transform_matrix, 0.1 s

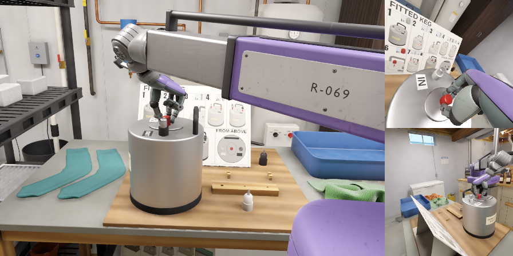R 550 451 250, 0 0 -100, 72 -69 0, 14, tips 14 32 121, 23 61 123, 6 61 122, -8 28 65, -16 31 57. Base. Camera -218 324 490, 94 7 -32, 8 -100 3
matrix: 0.691 0.723 0.000 0.550 0.723 -0.691 0.001 0.451 0.001 -0.001 -1.000 0.250; gripper: 0.014; thumb: 0.014 0.032 0.121; index: 0.023 0.061 0.123; middle: 0.006 0.061 0.122; ring: -0.008 0.028 0.065; little: -0.016 0.031 0.057
base: 0.000 0.000 0.000

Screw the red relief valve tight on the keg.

matrix: 0.691 0.723 0.000 0.551 0.723 -0.691 0.001 0.453 0.001 -0.001 -1.000 0.253; gripper: 0.000; thumb: 0.019 0.052 0.113; index: 0.021 0.051 0.120; middle: 0.005 0.053 0.118; ring: -0.009 0.028 0.063
